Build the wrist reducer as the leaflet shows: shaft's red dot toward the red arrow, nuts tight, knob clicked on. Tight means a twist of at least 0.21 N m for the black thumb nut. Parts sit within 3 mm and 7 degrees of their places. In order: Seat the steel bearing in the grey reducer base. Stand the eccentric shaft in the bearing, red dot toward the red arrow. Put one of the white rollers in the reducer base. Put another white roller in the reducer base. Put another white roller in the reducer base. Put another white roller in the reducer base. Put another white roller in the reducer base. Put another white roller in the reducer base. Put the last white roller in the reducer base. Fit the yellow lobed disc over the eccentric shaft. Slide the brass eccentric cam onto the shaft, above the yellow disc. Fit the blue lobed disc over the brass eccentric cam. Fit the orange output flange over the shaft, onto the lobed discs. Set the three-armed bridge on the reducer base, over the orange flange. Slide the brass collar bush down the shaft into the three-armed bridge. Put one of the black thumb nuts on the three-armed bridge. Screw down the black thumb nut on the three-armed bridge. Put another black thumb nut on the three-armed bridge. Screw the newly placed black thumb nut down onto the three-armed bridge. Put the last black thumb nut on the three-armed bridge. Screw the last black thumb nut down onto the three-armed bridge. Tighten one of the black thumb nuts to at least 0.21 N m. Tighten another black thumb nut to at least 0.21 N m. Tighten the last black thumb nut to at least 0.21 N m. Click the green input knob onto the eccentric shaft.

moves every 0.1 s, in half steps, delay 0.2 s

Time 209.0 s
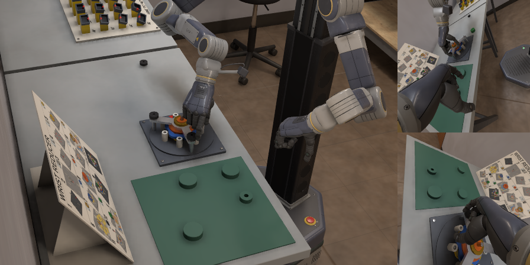C539 R511764579500600500467500406041t515510624i517588625m506544574r490540566l479539560e482723674 L571750542500600500582500443050t515498625i515410625m506456574r490459566l479461560e627736578

R478498511i498495500e488492513
R481500516i499493500
R486500521i499491501
R493500526i499490501
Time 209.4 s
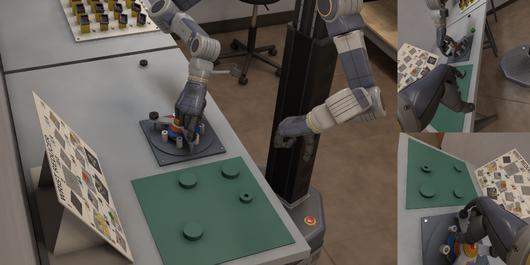C539 R505763579500600500467500406044t515509624i516593625m506544574r490540566l479539560e481722675 L571750542500600500582500443050t515498625i515410625m506456574r490459566l479461560e627736578

R505498525i500489501
R517500521i501489500
R527500513i502490500
R536500505i503491500
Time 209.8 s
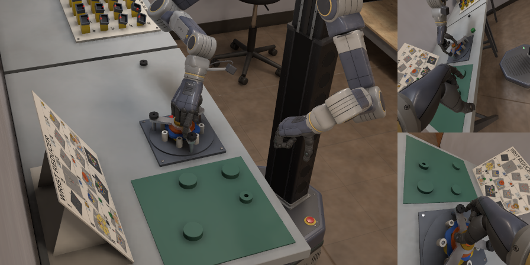C539 R503764583500600500466500406042t515509624i513589625m506544574r490540566l479539560e480723680 L571750542500600500582500443050t515498625i515410625m506456574r490459566l479461560e627736578

R540500494
R542500485i503498500
R526500478i502505501
R509500476i501508501
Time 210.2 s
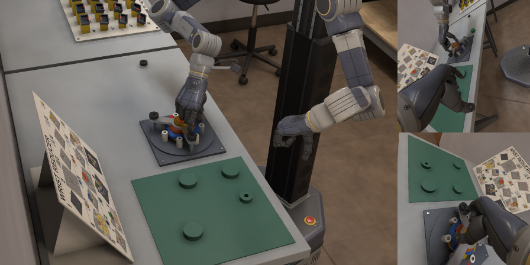C539 R507764585500600500465500406034t515509624i514575625m506544574r490540566l479539560e481724679 L570750543500600500582500443050t515498625i515410625m506456574r490459566l479461560e627736578

R494500481i500509501
R483498487i499510500
R476498495i499509500
R470500502i498509500e490492508
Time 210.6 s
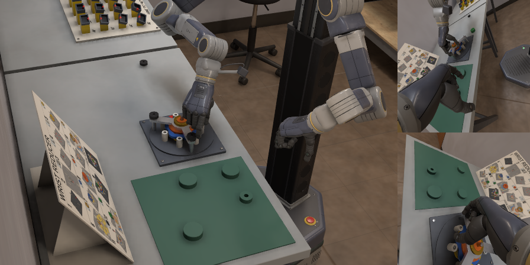C539 R511764579500600500467500406036t515510624i517579626m506544574r490540566l479539560e483723674 L571750542499600500582500443050t515498625i515410625m506456574r490459566l479461560e627736578

R466500511i498506500
R471500518
R483500524i497495500
R494500528i497493500
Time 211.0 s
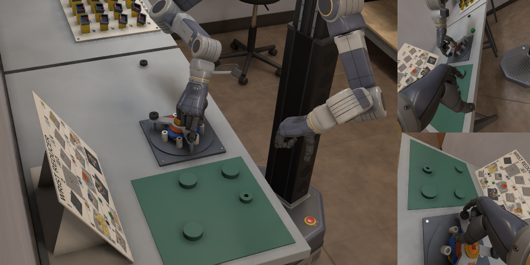C539 R506764579500600500467500405043t515509624i518592626m506544574r490540566l479539560e481722676 L571750542500600500582500443050t515498625i515410625m506456574r490459566l479461560e627736578

R509498525i498492500
R518498519i499492500
R525500511i501492500
R533500503i503491500
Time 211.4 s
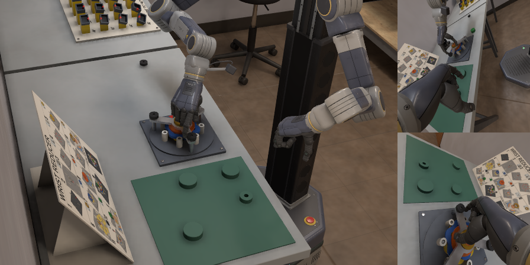C539 R503764583500600500466500406042t515509624i513590625m506544574r490540566l479539560e480723680 L570750542500600500582500443050t515498625i515410625m506456574r490459566l479461560e627736578

R540500495
R544500486i503493500
R546500478i504495500
R545500470i504499501
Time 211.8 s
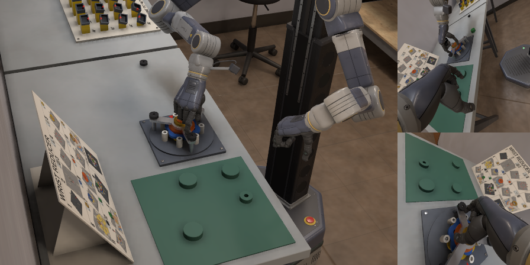C539 R505764585499600500463500407039t515509624i512584625m506544574r490540566l479539560e482724679 L570750542500600500582500443050t515498625i515410625m506456574r490459566l479461560e627736578

R520500469i502509502e497486476
R489502478i500512502
R474500491i500510500
R468498505i499508500
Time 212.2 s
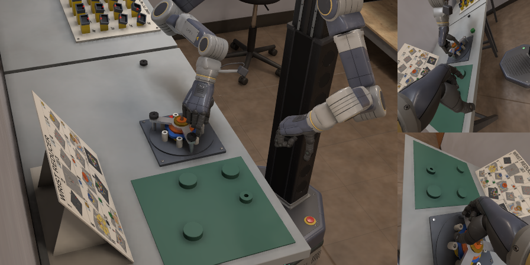C539 R511764580500600500466500406035t515510624i517576625m506544574r490540566l479539560e483723674 L572750542499600500582500443050t515498625i515410625m506456574r490459566l479461560e628736578

R466498513i499508500
R465498518i497506500
R468500523i495500499
R479500527i494494500
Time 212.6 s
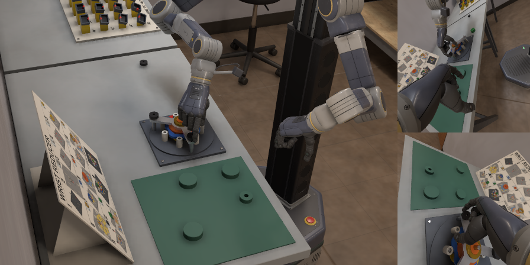C539 R508764579501600500469500405041t515509624i521588626m506544574r490540566l479539560e481722675 L571750542500600500582500443050t515498625i515410625m506456574r490459566l479461560e627736578

R504500526i496490500
R517496523i497490500
R520486526i499490500
R517478529i501492500
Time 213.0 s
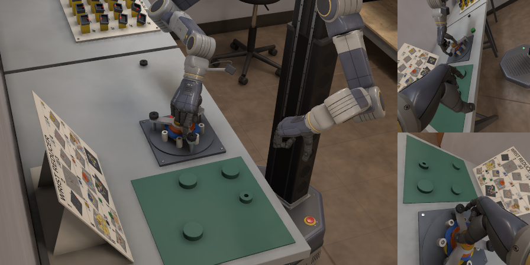C539 R503764583500600500467500406043t515509624i514592625m506544574r490540566l479539560e480724680 L570750542500600500582500443050t515498625i515410625m506456574r490459566l479461560e627736578

R507484521i502497500
Ri502501500
R499500504i501503501
hold
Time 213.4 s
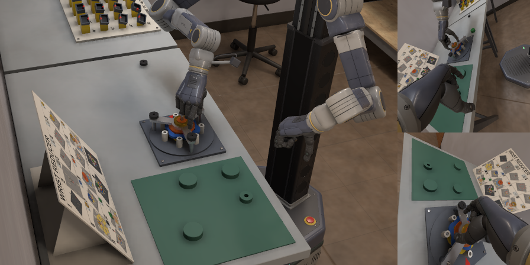C539 R506761588500600500467500406038t515509624i514581625m506544574r490540566l479539560e480724683 L571750542499600500582500443050t515498625i515410625m506456574r490459566l479461560e627736578

R501494504e493492497
R499472506e489484496
R494454518500498500500e484482503
R479458554500488500500e478488552
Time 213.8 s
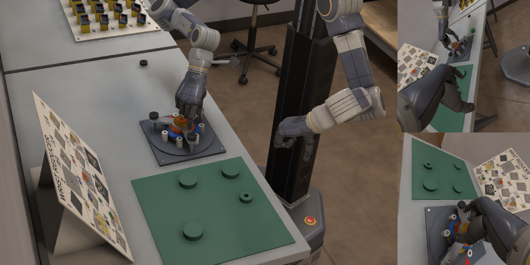C539 R506761588500600500467500406039t515510624i515585626m506544574r490540566l479539560e480724683 L571750542500600500582500443050t515498625i515410625m506456574r490459566l479461560e627736578

R461474592500478500500e482496604
R451496613500472500500e493498639
R448514622500468500500e509492654
R449520624500464498500e522478657
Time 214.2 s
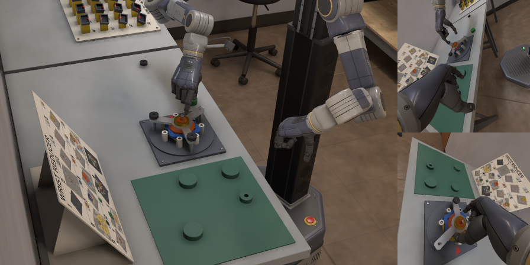C539 R501753599500600500475500403039t515510624i515585626m506544574r490540566l479539560e476721695 L571750542500600500582500443050t515498625i515410625m506456574r490459566l479461560e627736578

R448520622502462498500
R446520622502460500500
R446520622500458500500
R446522622500458500500
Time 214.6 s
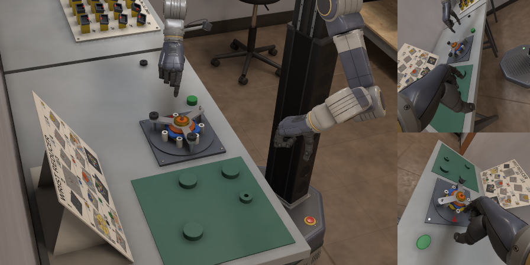C539 R490756626500600500501500400039t515510624i515584626m506544574r490540566l479539560e481717728 L571750542500600500582500443050t515498625i515410625m506456574r490459566l479461560e627736578

R446522622502458500500
R446520622502460500500
R446520620500460498500
R446522622500462500500
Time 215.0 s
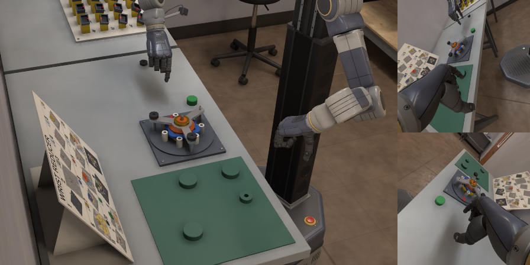C539 R478761652499600500532500405039t515510624i515584626m506544574r490540566l479539560e492709749 L571750542500600500582500443050t515498625i515410625m506456574r490459566l479461560e627736578

R446522622502466500500e510478520
R448520618502470500500e501476512
R454520608502474500500e497482507
R469528574502482500500
